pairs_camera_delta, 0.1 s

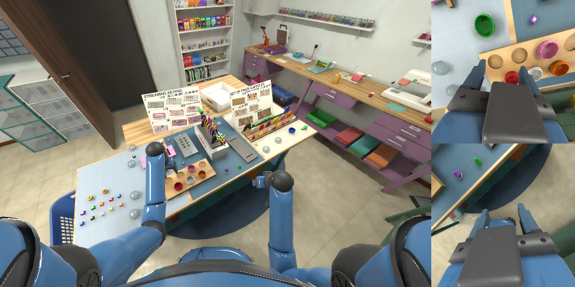R 227 195 712, 0 29 96, 100 -1 1, 63. L -261 156 804, -1 57 82, 100 -8 6, 73. Base. Head 0 49. Camera 1630, 0 -66 -75

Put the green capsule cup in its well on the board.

R: position x=+0 y=+0 z=+0 | L: position x=-34 y=-26 z=+26 rotation rx=-3.3 ry=-2.3 rz=-2.6 | base forward=+0 left=+0 turn_left=+0.0 | head pan=-0.2 tilt=+0.0
